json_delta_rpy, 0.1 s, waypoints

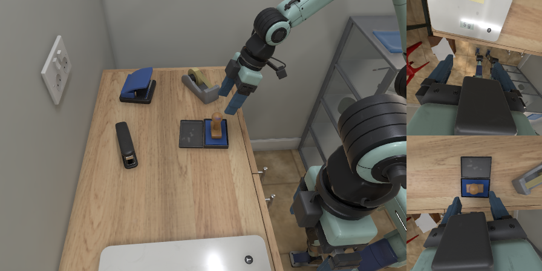R 445 -219 133, 38 4 -93, 11 -99 0, 66. L 394 222 246, 0 0 -100, 0 -100 0, 94. Camera 582 392 673, -8 -67 -74, -100 9 3

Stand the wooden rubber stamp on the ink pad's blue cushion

{"right": {"position": {"x": -25.8, "y": -3.1, "z": 50.8}, "rotation": {"roll": 0.1, "pitch": 0.3, "yaw": 0.0}}, "left": {"position": {"x": 0.0, "y": -0.1, "z": 0.1}}}
